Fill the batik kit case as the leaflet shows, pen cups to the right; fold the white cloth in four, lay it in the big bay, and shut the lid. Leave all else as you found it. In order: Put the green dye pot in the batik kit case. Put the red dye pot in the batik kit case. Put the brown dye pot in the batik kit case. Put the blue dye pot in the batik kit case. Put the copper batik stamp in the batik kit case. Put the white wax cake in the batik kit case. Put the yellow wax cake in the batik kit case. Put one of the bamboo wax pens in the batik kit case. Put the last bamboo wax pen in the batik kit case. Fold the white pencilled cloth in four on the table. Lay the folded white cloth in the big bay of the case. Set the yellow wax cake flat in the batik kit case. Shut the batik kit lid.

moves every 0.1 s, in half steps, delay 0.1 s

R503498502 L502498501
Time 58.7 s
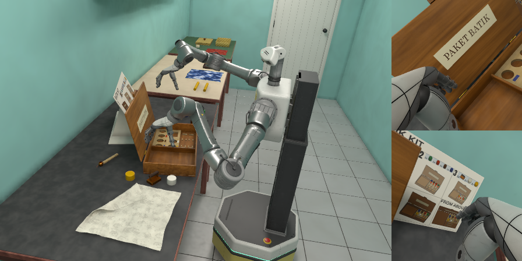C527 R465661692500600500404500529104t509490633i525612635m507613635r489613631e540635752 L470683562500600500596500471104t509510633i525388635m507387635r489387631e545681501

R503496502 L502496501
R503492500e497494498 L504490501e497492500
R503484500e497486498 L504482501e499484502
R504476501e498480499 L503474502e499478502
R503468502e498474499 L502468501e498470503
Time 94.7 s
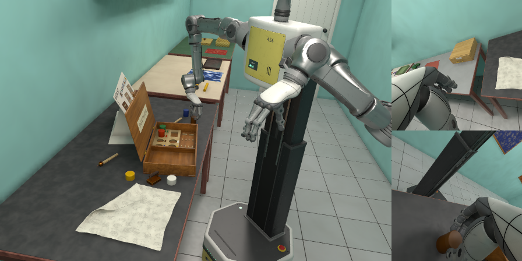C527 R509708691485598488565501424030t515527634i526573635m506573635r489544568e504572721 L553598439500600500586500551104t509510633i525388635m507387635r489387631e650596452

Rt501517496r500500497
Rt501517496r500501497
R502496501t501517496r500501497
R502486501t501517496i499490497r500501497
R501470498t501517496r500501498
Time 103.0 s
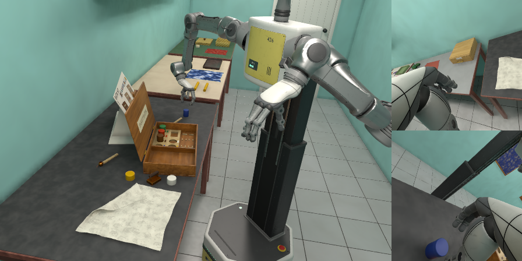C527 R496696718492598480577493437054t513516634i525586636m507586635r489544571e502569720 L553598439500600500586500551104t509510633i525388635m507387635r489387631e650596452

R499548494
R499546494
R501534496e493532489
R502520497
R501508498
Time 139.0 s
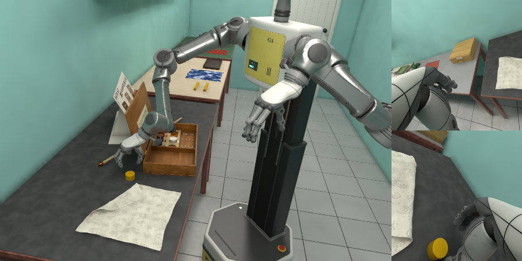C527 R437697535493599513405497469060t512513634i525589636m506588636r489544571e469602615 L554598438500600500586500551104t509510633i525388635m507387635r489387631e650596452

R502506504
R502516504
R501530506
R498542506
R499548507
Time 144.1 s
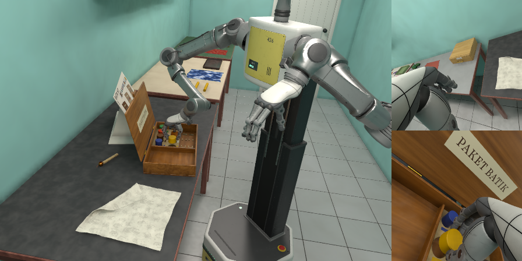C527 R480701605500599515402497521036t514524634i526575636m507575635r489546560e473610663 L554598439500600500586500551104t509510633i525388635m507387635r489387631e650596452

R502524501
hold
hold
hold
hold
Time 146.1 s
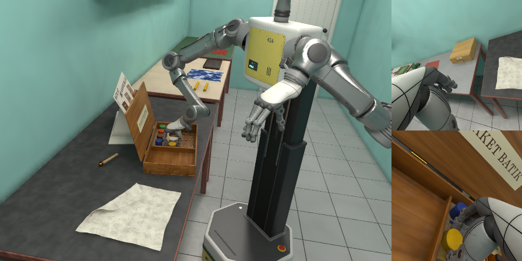C527 R480710606501599512402498522036t514524634i526576635m507575635r489546560e476615664 L554598438500600500586500551104t509510633i525388635m507387635r489387631e650596452

R500492503
R500482503i500501500m500501500
R500468503t500499500i500501500m500501500
R495446509501494498500t500497500i500503500m500503500
R491428518500488497500t499496500i500503500m500503500e479440530
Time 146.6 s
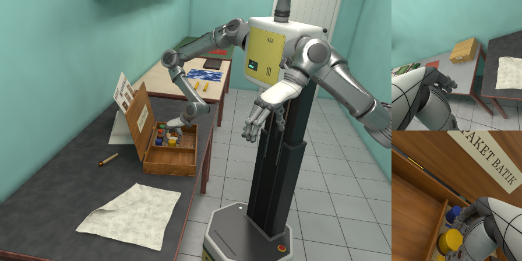C527 R480703606501599513402498520041t514521634i526578636m507578635r489546560e474611666 L554599438500600500586500551104t509510633i525388635m507387635r489387631e650596452

R480426535501478496500t500498500i500503500m500503500r500499503
R472434549502468494500t500501500r500499506
R469444557501464493500r500497507
R469452557501464493500r500499506e507402576
R467456555502464494500r500499505e514406569
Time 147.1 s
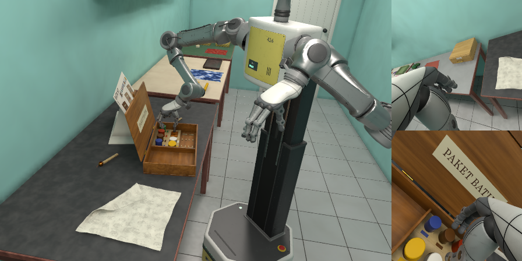C527 R472686619502599514400503492045t514520634i526581636m507581635r489543568e472586683 L554598439500600500586500551104t509510633i525388635m507387635r489387631e650596452

R468458554502462494500e524412564
R474460553502462494500
R479462550502464494500
R484464546501464496500
R490466545501464496500
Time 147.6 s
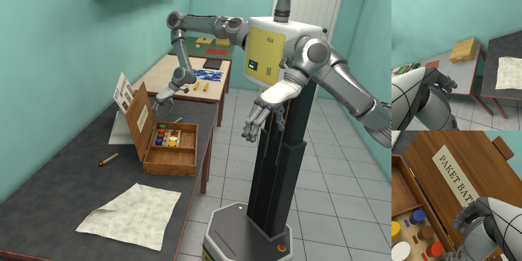C527 R466676631502599517408508461045t514520634i526581636m507581635r489543571e479568698 L553598439500600500586500551104t509510633i525388635m507387635r489387631e650596452

R497466543501464496500
R502468540500464497500
R507470536500464497500
R513470535500464497500
R518472532500464497500
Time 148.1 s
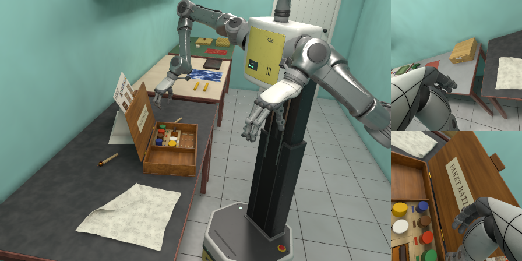C527 R465667641498598518428511432045t514520634i526581636m507581635r489543571e492553710 L553598439500600500586500551104t509510633i525388635m507387635r489387631e650596452

R521472529500464497500
R523474528498464496500
R529474528498462496500
R533476526498462496500
R536478523498464496500
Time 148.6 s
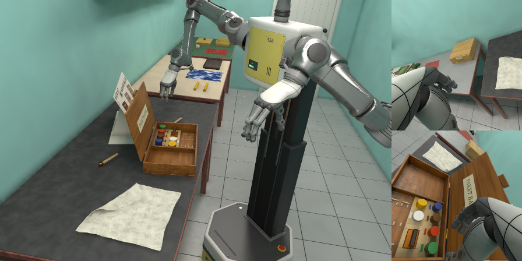C527 R472660649494599516457512411045t514520634i526581636m507581635r489543571e504543717 L553598439500600500586500551104t509510633i525388635m507387635r489387631e650596452

R536482523499464494500
R534484524499466494500
R528490522498470496500
R521494519500474497500e499472489
R518498519501478496500e489468481
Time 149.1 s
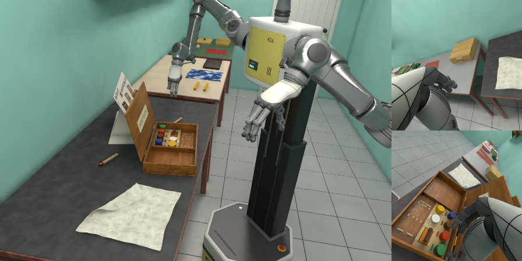C527 R479656655493599512486511402045t514520634i526581636m507581635r489543571e512536720 L554598439500600500586500551104t509510633i525388635m507387635r489387631e649596452

R521500519501478496500e483464474
R518502519501478498500e477462467
R519502518500478500500e460448441
R519500515500480500500e477464464
R519504518501476498500e450466431
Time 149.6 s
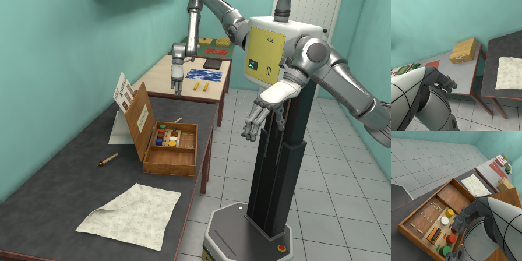C527 R483656659493599511505511401045t514520634i526581636m507581635r489543571e507526711 L553598439500600500586500551104t509510633i525388635m507387635r489387631e649596452

R518510529500468497500e417460385
R520522533499462494500e420484397
R516526535499462494500e454518454
R511530541498462496500e475532493
R509538547498462496500e531568587
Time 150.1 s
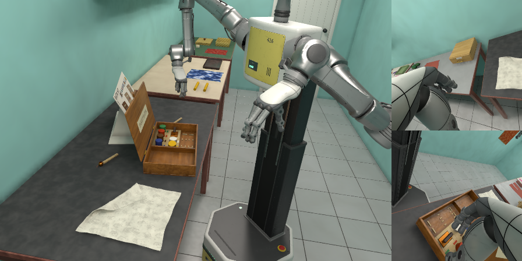C527 R487660666492599508536510407045t514520634i526581636m507581635r489543571e493522694 L553599438500600500586500551104t509510633i525388635m507387635r489387631e649597452

R503546551500464497500e555594621
R499558563501462498500
R494564566500464497500 Le497498498
R487566546498464496500
R484578540499462492500 Le499496504
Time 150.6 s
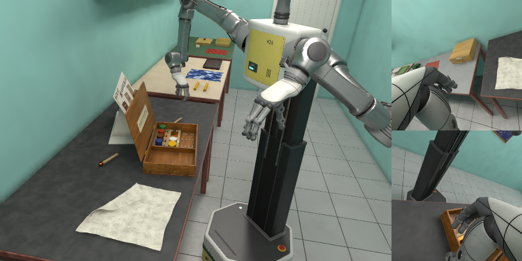C527 R487673680488599505565511425045t514520634i526581636m507581635r489543571e495537704 L554598440500600500586500551104t509510633i525388635m507387635r489387631e650597452

R486596547498460483500 Le501496508
R481620556496452479500 Le501494511
R479650560498450470500 Le499498512
R472664549498452463500 Le497498510
R468672538500456457500 Le497498510
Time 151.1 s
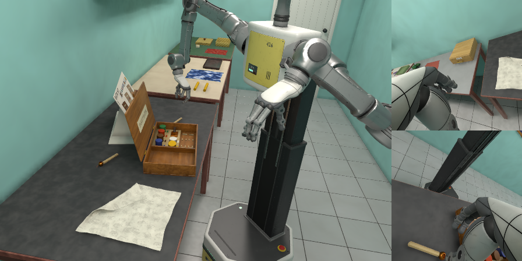C527 R487678689476597504575521437045t514520634i526581636m507581635r489543571e499541709 L554598439500600500586500551104t509510633i525388635m507387635r489387631e650597451

R465676531500458454500 Le497498510
Le499498512
Le499498512
Le499498512
Le497498510
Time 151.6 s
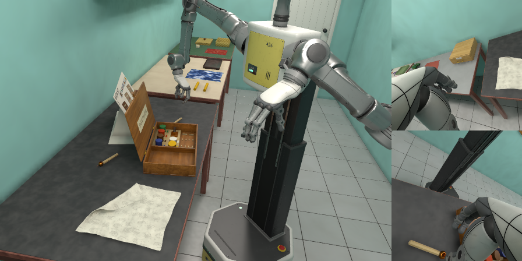C527 R486678688476597504575522437045t514520634i526581636m507581635r489543571e500541710 L553598439500600500586500551104t509510633i525388635m507387635r489387631e650597451

Le497498510
Le497498510
R503498500500500500500
R503498500
hold
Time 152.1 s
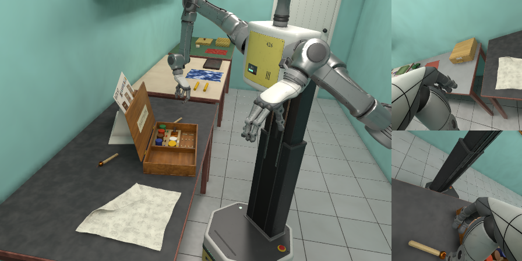C527 R486678688476597504575521437045t514520634i526581636m507581635r489543571e500541710 L553598439500600500586500551104t509510633i525388635m507387635r489387631e650596451

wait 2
R502498501
hold
R500498503
R498496509
R499494514500502503500
R495494519502504504500
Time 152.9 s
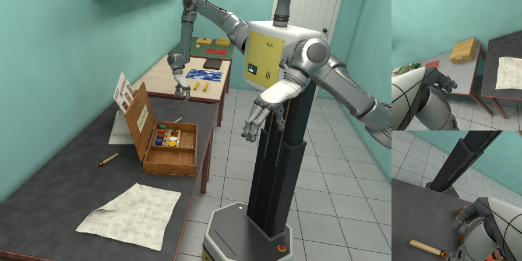C527 R486677690475597505574522437045t514520634i526581636m507581635r489543571e501541710 L553598439500600500586500551104t509510633i525388635m507387635r489387631e650596451

R494494523
R495496526502504501500e513500513
R496496528500504503500e518502516
R498496529500504503500e521504519
R497500530500506503500e520508520
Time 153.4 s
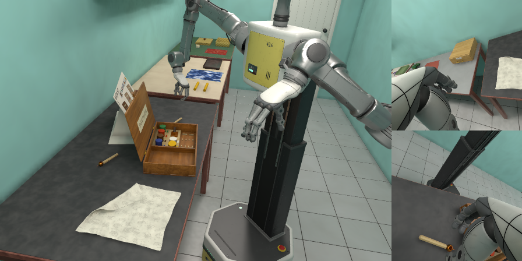C527 R484677696474596506572524435045t514520634i526581636m507581635r489543571e503541713 L553598439500600500586500551104t509510633i525388635m507387635r489387631e650596451

R501502531500506503500e518510519
R505506529500506500500e520514520
R506510522498504499500e518520519
R508516519497504498500
R509520515497504498500
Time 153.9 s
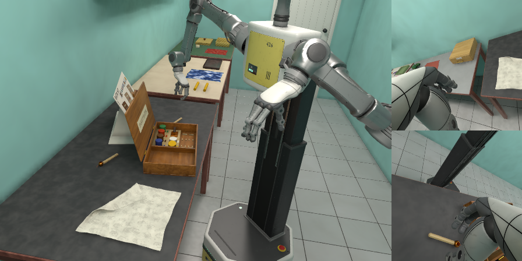C527 R484679703474596506569523431045t514520634i526581636m507581635r489543571e509544719 L553598439500600500586500551104t509510633i525388635m507387635r489387631e650596451

R511526509497502498500e508532516
R512528501497500495500e503534512
R511532493495498494500e494542508
R513534490496496492500e494538505
R509532485496494492500e489540501
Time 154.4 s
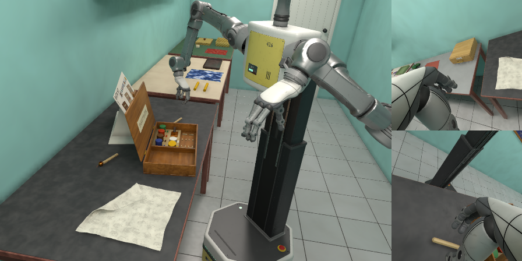C527 R487687704478598502569517430045t514520634i526581636m507581635r489543571e510554723 L553598439500600500586500551104t509510633i525388635m507387635r489387631e649596451

R508532483496494492500e482540496
R505530481496492492500e475538490
R504528478499490492500e474532488
R502524478501488493500e470532484
R499520479501488493500e471526482
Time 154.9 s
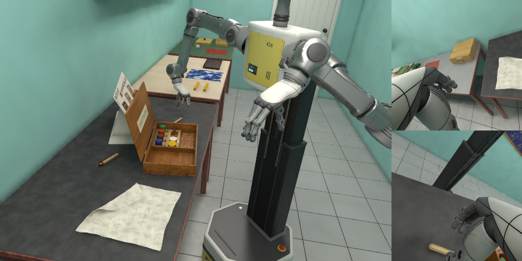C527 R488696699486599498576510435045t514520634i526581636m507581635r489543571e505564721 L553598439500600500586500551104t509510633i525388635m507387635r489387631e650596451

R496516482501488493500e470520479
R494514485502488494500e469520478
R491508485502488494500e469514478 Le500494500
R491506488504488495500e472512478
R489504491504488495500e473508476
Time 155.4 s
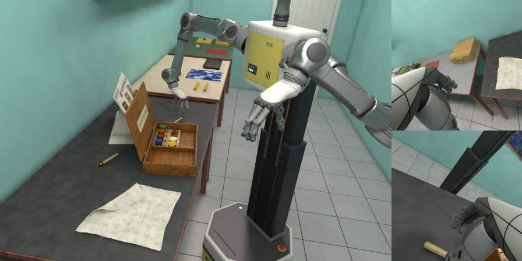C527 R486700694492600498583505445045t514520634i526581636m507581635r489543571e497569716 L553598439500600500586500551104t509510633i525388635m507387635r489387631e650596451

R489500494502490497500e476504479
R491500495504492498500e481504482
R492498497504494498500e485502486
R496496499503496500500e487500490 Le500496503
R498498499
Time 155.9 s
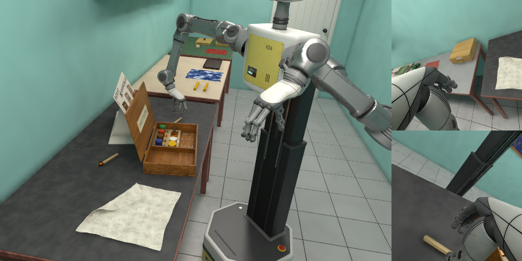C527 R483701693495600501588505452045t514520634i526581636m507581635r489543571e492570711 L553598439500600500586500551104t509510633i525388635m507387635r489387631e649597450

R500500500500498500500
hold
hold
hold
hold
hold
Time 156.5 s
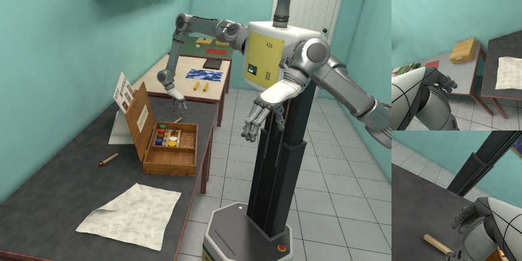C527 R483700693495600501588505453045t514520634i526581636m507581635r489543571e491570710 L553598439500600500586500551104t509510633i525388635m507387635r489387631e650596451

hold
R504500501
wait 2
Ri500499500m500499500
R501506498t501504500i500495500m500496500
R502516497499500502500t501505500i500494500m500495500
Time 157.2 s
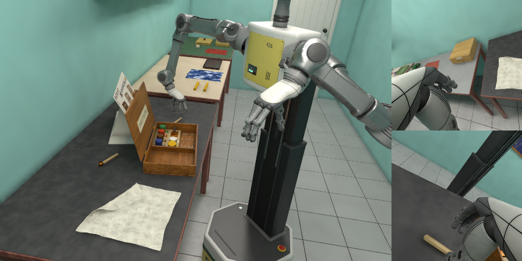C527 R483701693495600501588505453044t514520634i526581636m507580635r489543571e491570710 L553598439500600500586500551104t509510633i525388635m507387635r489387631e650596451

R501530496i500494500m500495500
R500542497496500502500t501504500
R500548497i499497499m500498499
R500546500t500499500i499500500m500499500
R500534500t500501500i500499500m500499500
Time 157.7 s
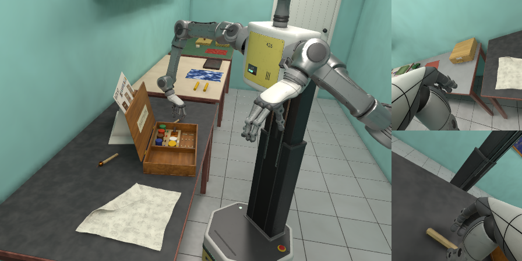C527 R483711692494600499588505453031t515527634i525573635m507574635r489543571e489579709 L553598439500600500586500551104t509510633i525388635m507387635r489387631e650596451

R500520500t500506499i500497500m500497500r500500499
R503508500t500501500i500501500m499500500r500500501
Ri500502500m500501500
Rr500500501
hold
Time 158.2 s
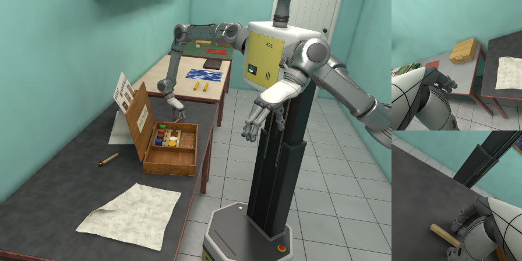C527 R483715691494600499588505453031t515527634i525574635m507574635r489543572e488584707 L553598439500600500586500551104t509510633i525388635m507387635r489387631e650596451

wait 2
Rt501503500i500497500m500497500
Rt501505500i500496500m500495500
Ri500495500
Rt501504500i500495500m500495500
Rt500503500i500495500m500495500
Rt500503500i500495500m500495500
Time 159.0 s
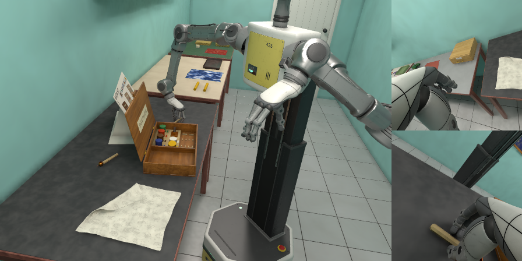C527 R483715692494600499588505453020t516533634i525568635m507568635r489543572e488584707 L553598439500600500586500551104t509510633i525388635m507387635r489387631e650596451

Rt501503500i500495500m500495500
Rt501503500i500495500m500495500
Rt501504500i500495500m500495500
Rt500501500i500499500m500499500
Rt501507498i499497499m500497498r500500498
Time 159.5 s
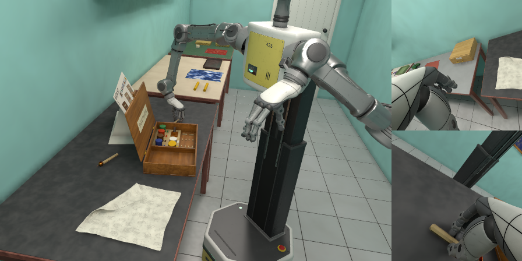C527 R483715692494600499588505453011t516535635i526562636m507562636r489543572e488584707 L553598439500600500586500551104t509510633i525388635m507387635r489387631e650596451

Rt501514495i499494497m499495496r500500497
Rt502517494i498492497m499492496r500500497
Rt501516495r500500497
Rt501516495i498491497m500492497r500500497
Rt501516495r500500497
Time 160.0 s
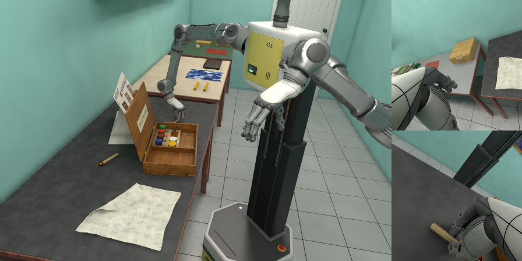C527 R483715692494600499588505453009t516537634i525562635m506562635r489543568e488584707 L553598439500600500586500551104t509510633i525388635m507387635r489387631e650596451

Rt501516495r500500497
Rt501516495r500501497
Rt501516495r500501497
R502494501t501516495r500501497e497496498 L504494501e499496502
R502480501t501516495r500501498e497482498 L504480501e499482502
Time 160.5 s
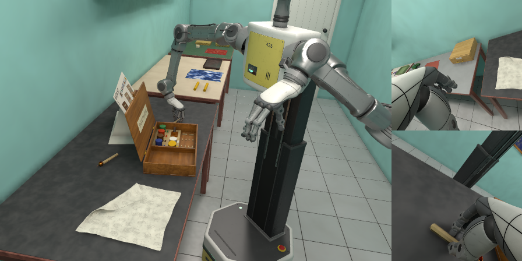C527 R483715692494600499588505453009t516537634i525562635m507562635r489544563e488584707 L553598439500600500586500551104t509510633i525388635m507387635r489387631e650596451

R503466500t501516495e498468499 L503466500e497468500
R503460500t501516495r500501499e498462499 L503462500e498462499
R503466500t501516495r500502499e498468499 L504468501e498466499
R500480500t501516495e498482499 L503480502e498480499
Rt501516495 L502492501
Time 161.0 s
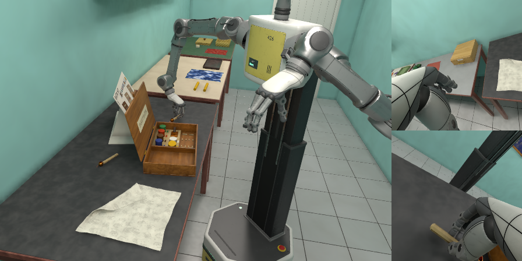C527 R483707692494600499588505453009t516537634i525562636m507562635r489546560e488575707 L554590439500600500586500551104t509510633i525388635m507387635r489387631e650588451

Rt501516495
R503498500t501516495
Rt501516495
Rt500516495
R502490501t500516495
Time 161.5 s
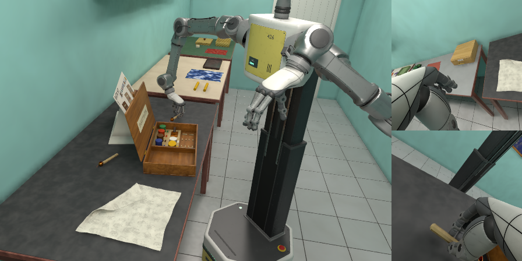C527 R483707691494600499588505453009t516537634i525562636m507562635r489547560e488575707 L553590439500600500586500551104t509510633i525388635m507387635r489387631e650588451

R502476501t500516495
R502454491500502500500t500516495
R498434476502506501500t500516495
R493436447502512501500t500516495
R488456417502518501500t500516495
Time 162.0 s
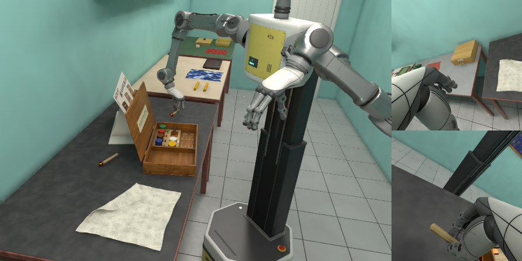C527 R482695686493600500586506449009t516537634i525562636m507562635r489547560e490564709 L553590439500600500586500551104t509510633i525388635m507387635r489387631e650588451

R485478399503524500500t500516495
R482492392504526501500t500516495
R487500391503530502500t500516495
R491504394503534502500t500516495
R499506400503536502500t500516495e473514469
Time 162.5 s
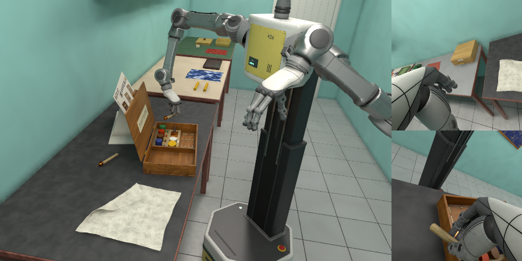C527 R477693657492599507569510428009t516537634i525562636m507562635r489547560e483565703 L553590439500600500586500551104t509510633i525388635m507387635r489387631e650588451

R506506408502536504500t500516495e475510470
R510506416503536505500t500516495e480512474
R510506422503538505500t500516495e479516471
R512506426503538505500t500516495e481516472
R516510434505536504500t500516495
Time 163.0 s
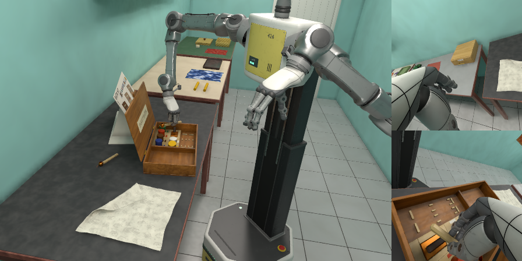C527 R479694636492599513543515411009t516537634i525562636m507562635r489547560e478567696 L554590439500600500586500551104t509510633i525388635m507387635r489387631e650588451

R514506440505536504500t500516495
R516504447505536504500t500516495
R517504455503536502500t500516495
R515504464503536502500t500516495
R516502470503536502500t500516495
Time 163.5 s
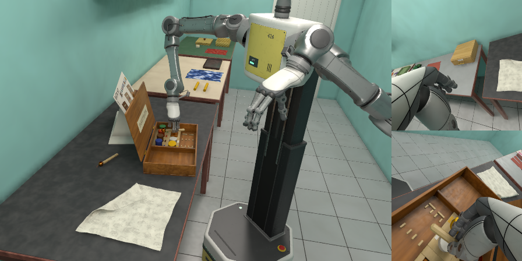C527 R483697620496598521506521402009t516537634i525562636m507562635r489547560e473574688 L553590439500600500586500551104t509510633i525388635m507387635r489387631e650588451

R517502475503536502500t500516495i499492497
R518502481504538501500t500516495e497522490
R515500487504538501500t499515495e499522489
R516498490504536501500t499516494e501520496
R516498492503536500500t499516494e504522498
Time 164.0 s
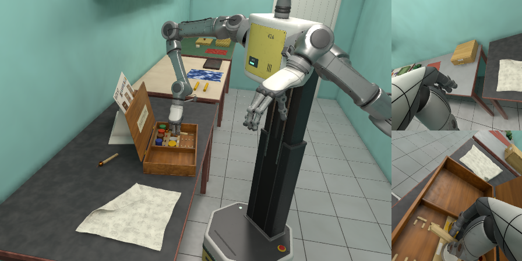C527 R487697615504597525472525407009t516537634i526562635m507562635r489547560e473580686 L553590439500600500586500551104t509510633i525388635m507387635r489387631e650588451

R515498497503536500500t499515495e506522499
R516498500503536500500t499515495e506520502
R518498504503536500500t499515495e506520502
R516496505503536500500t499515495e506518502
R515496507503538500500t499515495e508518503 L502498501
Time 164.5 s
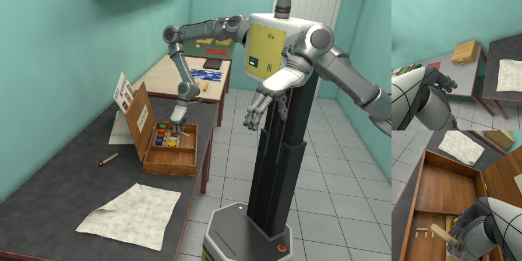C527 R491697615513596525445528421009t516537634i526562635m507562635r489547560e475585687 L554590439500600500586500551104t509510633i525388635m507387635r489387631e650588451

R515496509503538500500t499515495e509518507
R517496511501536498500t499515495e509516507
R517496514501536498500t499515495e508514506
R517498514501536498500t499515495
R517500514502536497500t499515495
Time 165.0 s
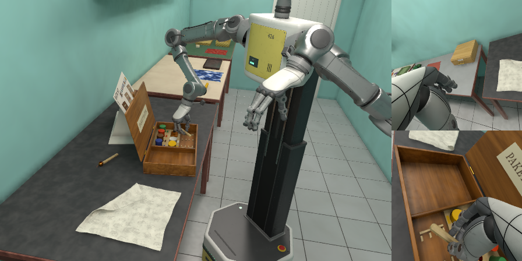C527 R496696617523595520421530446009t516537634i526562635m507562635r489547560e478589689 L554590439500600500586500551104t509510633i525388635m507387635r489387631e650588451

R517500514502536497500t499515495
R516500515501538498500t499515495
R515504514501538498500t499515495
R517508514502536497500t499515495e507518498
R517512514502536497500t499515495e507520498
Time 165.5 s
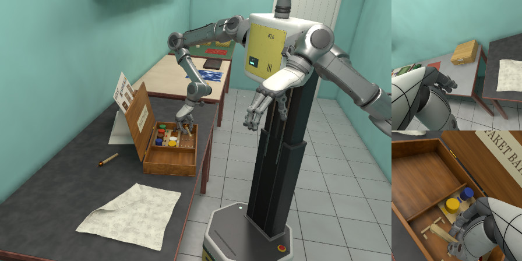C527 R501697621532594511408533480009t516537634i526562635m507562635r489547560e482595692 L554590439500600500586500551104t509510633i525388635m507387635r489387631e650588451

R517520514501536498500t499515495e512526501
R513536510501528498500t499515495e512534497
R508552506500516500500t499515495e513538490
R503552505500506500500t499515495e510532487
R502538504500502500500t499515495
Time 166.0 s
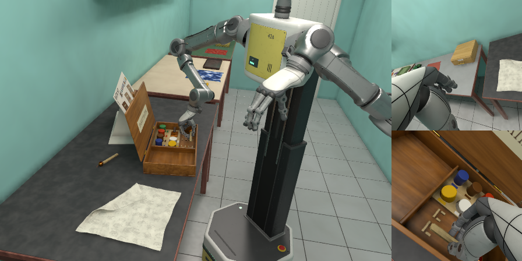C527 R504706622535594504406535501009t516537634i526562635m507562635r489547560e485602691 L554590439500600500586500551104t509510633i525388635m507387635r489387631e650588451

R500520503t499515495
R502506501t499515495
Rt499515495
Rt499515495
Rt499515495
Rt499515495
Rt499515495
R499500502t499515495
Rt499515495
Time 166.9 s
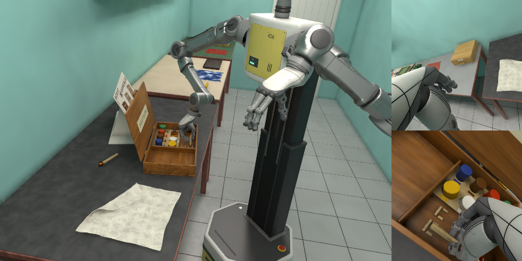C527 R504710622535594504406535501009t516537634i526562635m507562635r489547560e486605690 L554590439500600500586500551104t509510633i525388635m507387635r489387631e650588451

Rt499515495
Rt499515495
Rt499515495
Rt499515495
R502502501t499515495
R502504501t499515495
R500506503500502500500t499515495
R499508502t499515495
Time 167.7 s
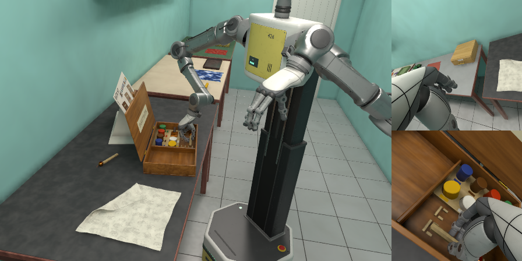C527 R503711622535594504406535501009t516537634i526562635m507562635r489547560e486606690 L554590439500600500586500551104t509510633i525388635m507387635r489387631e650588451

R500510500t499515495
R502508501t499515495m499491496
Rt499515495
Rt499515495
Rt499515495m499492496
